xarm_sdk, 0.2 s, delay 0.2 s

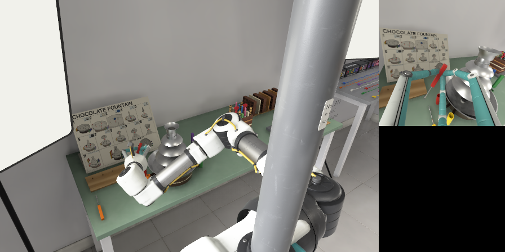R 738 -118 214, 84 -46 -29, -54 -77 -35, 7, tips 0 -14 199, 5 6 198, -5 6 198. Base. Camera -152 229 907, 70 -48 -52, -56 -83 1
arm.set_servo_cartesian([737.7, -118.5, 214.0, -129.9, -63.1, -82.1])
arm.set_gripper_position(36)
arm.move_thumb(0.0, -14.1, 199.0)
arm.move_index(5.4, 6.1, 197.5)
arm.move_middle(-5.3, 6.1, 197.6)
base.move(0.0, 0.0, 0.0)

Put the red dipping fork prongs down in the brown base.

arm.set_servo_cartesian([747.9, -136.1, 225.2, -181.9, -83.8, -27.3])
arm.set_gripper_position(1)
arm.move_thumb(0.0, -3.4, 195.2)
arm.move_index(-2.1, -1.1, 194.0)
arm.move_middle(2.2, -1.1, 194.1)
base.move(-0.1, -0.1, 0.0)
